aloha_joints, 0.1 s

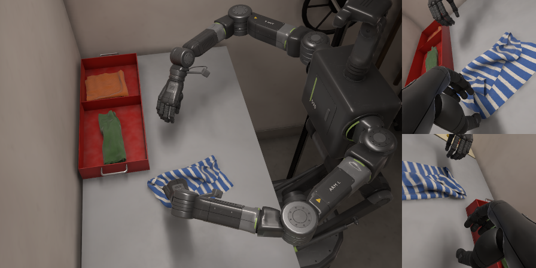R joints 82 56 -85 90 106 -47 -31, 541 -214 118, 8 12 -99, 55 82 14, 40, tips 15 19 124, 21 74 126, 4 75 126, -13 75 122, -28 76 109. L joints 84 32 -86 60 120 -67 -66, 574 136 92, 0 -5 -100, -6 100 -5, 34, tips 15 -22 124, 21 -71 125, 4 -71 125, -13 -72 122, -28 -74 109. Torso joints 311. Base. Camera 647 752 1234, -13 -60 -79, -98 21 0
[1.464, 0.552, -1.504, 1.053, 2.101, -1.171, -1.159, 0.36, 0.015, -0.022, 0.124, 0.021, -0.071, 0.125, 0.004, -0.071, 0.125, -0.013, -0.072, 0.122, -0.028, -0.074, 0.109, 1.440, 0.974, -1.476, 1.570, 1.853, -0.820, -0.538, 0.42, 0.015, 0.019, 0.124, 0.021, 0.074, 0.126, 0.004, 0.075, 0.126, -0.013, 0.075, 0.122, -0.028, 0.076, 0.109, 0.311, 0.000, 0.000, 0.000]

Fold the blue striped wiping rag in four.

[1.462, 0.552, -1.504, 1.052, 2.101, -1.169, -1.160, 0.36, 0.015, -0.022, 0.124, 0.021, -0.072, 0.125, 0.004, -0.071, 0.125, -0.013, -0.071, 0.122, -0.028, -0.072, 0.109, 1.469, 0.981, -1.521, 1.668, 1.729, -0.772, -0.332, 0.38, 0.015, 0.022, 0.124, 0.021, 0.071, 0.126, 0.004, 0.071, 0.125, -0.013, 0.072, 0.122, -0.028, 0.073, 0.109, 0.311, 0.000, 0.000, 0.000]
